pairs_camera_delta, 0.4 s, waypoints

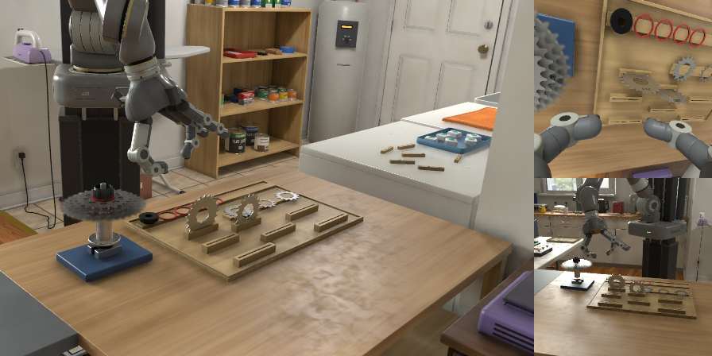R -176 -28 1129, 25 89 39, 56 -46 69, 46, tips 0 -36 158, 30 124 158, 0 34 161, -30 123 159. Base. Camera 529, 7 -94 -32

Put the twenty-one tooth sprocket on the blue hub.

position x=+32 y=+36 z=+41 rotation rx=+2.1 ry=+11.7 rz=-3.4 grip=+1 thumb thumb_x=+0 thumb_y=-1 thumb_z=+0 index index_x=+0 index_y=+1 index_z=-1 middle middle_x=+0 middle_y=+0 middle_z=+0 ring ring_x=+0 ring_y=+2 ring_z=-2 | base forward=+0 left=+0 turn_left=+0.0
